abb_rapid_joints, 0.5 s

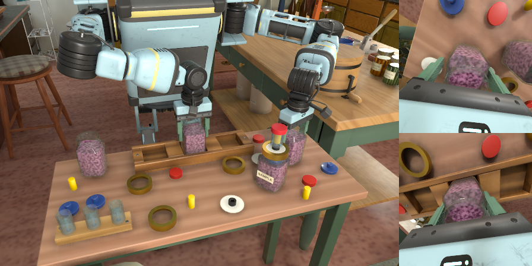R joints 116 10 -108 113 -94 72 -77, 351 12 81, 1 1 -100, 0 -100 -1, 76. L joints 101 60 -92 109 80 -81 72, 459 312 72, 0 1 -100, 37 -93 -1, 96. Torso joints 440. Base. Camera 1166 -198 627, -81 23 -54, 27 96 0
T_ROB_R: MoveAbsJ [116.1,9.8,-108.5,112.8,-94.5,72.0,-76.9], vmax, fine, tool0;
T_ROB_R: g_MoveTo 75.8;
T_ROB_L: MoveAbsJ [101.1,59.7,-91.8,109.1,80.2,-81.1,72.0], vmax, fine, tool0;
T_ROB_L: g_MoveTo 96.0;
Set_torso [439.8];
Set_base [0.0,0.0,0.0];

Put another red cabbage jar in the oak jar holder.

T_ROB_R: MoveAbsJ [116.1,10.0,-108.3,112.9,-94.1,72.0,-77.0], vmax, fine, tool0;
T_ROB_R: g_MoveTo 63.0;
T_ROB_L: MoveAbsJ [101.1,59.7,-91.8,109.0,80.1,-81.0,72.0], vmax, fine, tool0;
T_ROB_L: g_MoveTo 63.0;
Set_base [-0.2,-0.3,0.0];
